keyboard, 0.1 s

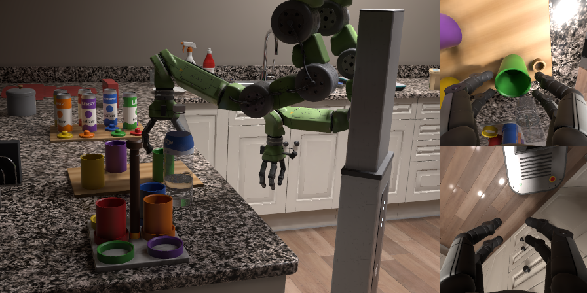R 213 662 1945, 0 100 0, -51 0 -86, 40, tips 18 -28 147, 18 28 146, -18 28 146, -18 -28 146. L -156 454 1627, 1 99 -12, 100 0 3, 70, tips 18 43 146, 18 -43 146, -18 -43 147, -18 43 147. Base. Camera 1471, 1 26 96, 100 -3 0

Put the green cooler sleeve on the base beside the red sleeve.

L> f4
